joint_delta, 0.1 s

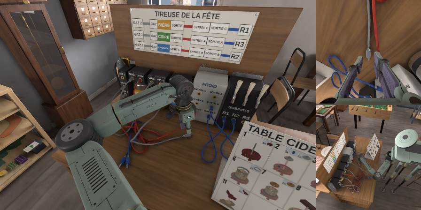R joints -71 89 79 114 -96 -87 10, 693 70 68, 14 -19 -97, 79 61 0, 30. Torso joints 601. Base. Camera 236 33 562, 72 30 -63, 38 -92 0

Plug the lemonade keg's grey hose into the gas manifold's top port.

R499496504501504502501500 B500500500
